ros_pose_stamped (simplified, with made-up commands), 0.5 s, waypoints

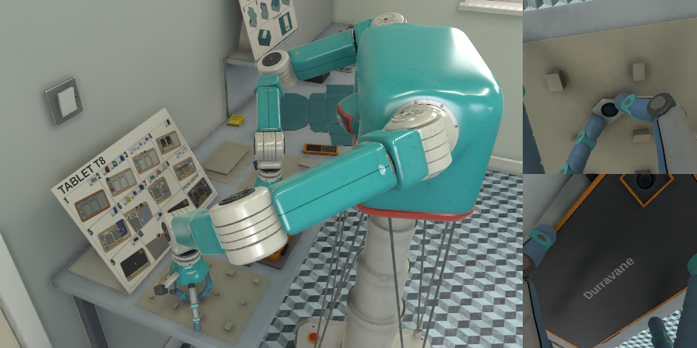R 321 20 47, 0 0 -100, -96 27 0, 117, tips 0 -65 123, 95 0 110, 0 66 123, -93 0 111. L 461 292 14, -1 0 -100, 93 36 -1, 17, tips 0 15 123, 96 0 108, 0 -15 123, -96 0 109. Base. Camera 195 958 837, 13 -81 -57, -99 -15 -1
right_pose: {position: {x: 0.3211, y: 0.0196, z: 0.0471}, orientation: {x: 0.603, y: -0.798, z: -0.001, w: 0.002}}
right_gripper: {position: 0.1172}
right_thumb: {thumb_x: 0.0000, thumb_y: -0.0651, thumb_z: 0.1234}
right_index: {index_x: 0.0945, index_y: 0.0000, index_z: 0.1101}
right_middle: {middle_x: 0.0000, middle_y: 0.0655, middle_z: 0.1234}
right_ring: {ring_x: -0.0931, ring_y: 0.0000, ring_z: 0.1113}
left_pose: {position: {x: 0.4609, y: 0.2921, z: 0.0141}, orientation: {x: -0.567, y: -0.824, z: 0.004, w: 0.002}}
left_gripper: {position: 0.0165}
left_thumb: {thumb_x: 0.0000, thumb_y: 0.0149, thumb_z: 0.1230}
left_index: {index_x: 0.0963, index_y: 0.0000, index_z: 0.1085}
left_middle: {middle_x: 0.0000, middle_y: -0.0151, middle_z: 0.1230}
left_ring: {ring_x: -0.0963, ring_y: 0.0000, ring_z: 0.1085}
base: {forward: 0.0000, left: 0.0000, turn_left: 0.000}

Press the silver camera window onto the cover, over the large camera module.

right_pose: {position: {x: 0.3221, y: -0.0854, z: 0.0822}, orientation: {x: 0.599, y: -0.801, z: 0.000, w: -0.001}}
right_gripper: {position: 0.1175}
right_thumb: {thumb_x: 0.0000, thumb_y: -0.0652, thumb_z: 0.1233}
right_index: {index_x: 0.0973, index_y: 0.0000, index_z: 0.1073}
right_middle: {middle_x: 0.0000, middle_y: 0.0655, middle_z: 0.1236}
right_ring: {ring_x: -0.0966, ring_y: 0.0000, ring_z: 0.1082}
left_pose: {position: {x: 0.4605, y: 0.2924, z: 0.0163}, orientation: {x: -0.563, y: -0.826, z: 0.003, w: 0.002}}
left_gripper: {position: 0.0000}
left_thumb: {thumb_x: 0.0000, thumb_y: 0.0069, thumb_z: 0.1193}
left_index: {index_x: 0.0882, index_y: 0.0000, index_z: 0.1143}
left_middle: {middle_x: 0.0000, middle_y: -0.0039, middle_z: 0.1172}
left_ring: {ring_x: -0.0883, ring_y: 0.0000, ring_z: 0.1147}
base: {forward: 0.0000, left: 0.0000, turn_left: -0.001}
